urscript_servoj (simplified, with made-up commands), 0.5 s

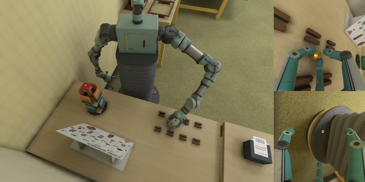R joints -20 36 -55 43 -56 33 36, -78 -313 407, -12 48 -87, 42 82 39, 142, tips 0 -82 147, 71 41 147, -71 41 147. L joints 64 60 -102 89 -57 15 -65, 540 274 770, 48 -57 -67, 43 -51 75, 25, tips 0 19 144, 19 -9 145, -19 -9 144. Torso joints 366. Base. Camera 913 66 1820, -53 -5 -85, -7 100 -1
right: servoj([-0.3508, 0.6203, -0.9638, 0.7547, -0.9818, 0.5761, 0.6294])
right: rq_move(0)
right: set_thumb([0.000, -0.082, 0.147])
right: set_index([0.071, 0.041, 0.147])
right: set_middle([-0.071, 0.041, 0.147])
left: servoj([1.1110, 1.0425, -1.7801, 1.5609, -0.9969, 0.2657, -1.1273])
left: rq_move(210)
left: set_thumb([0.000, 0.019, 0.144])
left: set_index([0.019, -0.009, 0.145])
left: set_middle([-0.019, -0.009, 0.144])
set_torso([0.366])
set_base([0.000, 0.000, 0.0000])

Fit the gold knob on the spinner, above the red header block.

right: servoj([-0.3509, 0.6200, -0.9634, 0.7541, -0.9817, 0.5765, 0.6285])
left: servoj([1.4734, 1.1477, -1.9140, 1.6722, -1.1360, 0.4640, -0.9391])
left: rq_move(237)
left: set_thumb([0.000, 0.019, 0.143])
left: set_index([0.013, -0.007, 0.142])
left: set_middle([-0.013, -0.007, 0.142])
set_base([0.000, 0.000, -0.0002])
